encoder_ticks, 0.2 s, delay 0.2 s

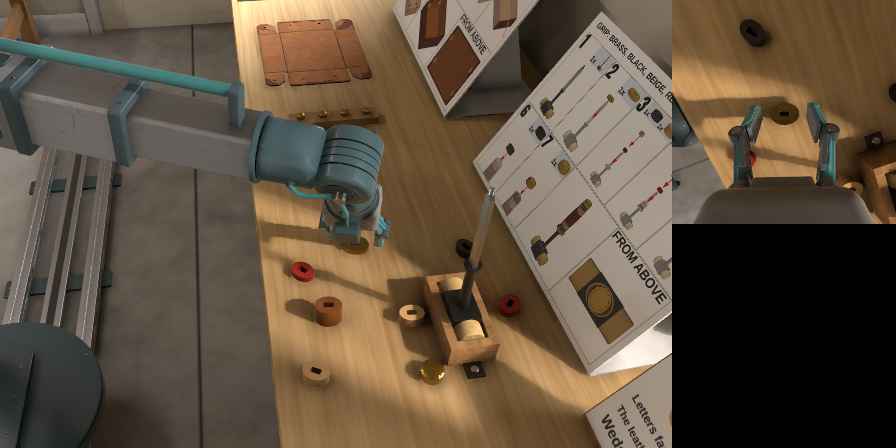R joints 21 86 99 126 25 -87 87, 720 -160 29, 15 39 -91, 94 -35 0, 58. Torso joints 586. Camera 570 -795 703, 13 69 -71, 99 -17 2
2292,3024,99,126,2332,1064,3039,58,586

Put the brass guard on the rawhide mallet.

2291,3014,100,127,2331,1073,3035,58,586
